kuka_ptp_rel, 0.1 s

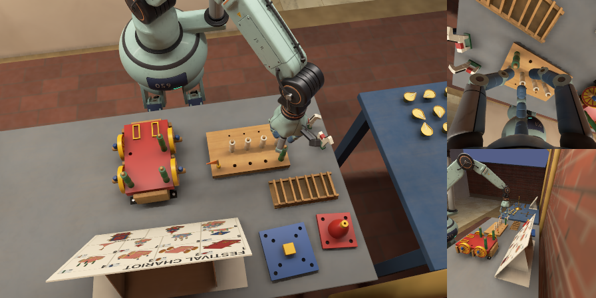R joints -36 32 87 -7 55 130, 435 321 150, 0 -1 -100, -2 -100 1, 29, tips 0 -23 146, 20 12 146, -19 11 146. Torso joints 261. Base. Camera 854 90 968, -45 7 -89, 16 99 -1

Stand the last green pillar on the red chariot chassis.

PTP_REL {A1 -0.26, A2 0.66, A3 -0.09, A4 -0.10, A5 -0.55, A6 0.37}
GRIP(29.0)
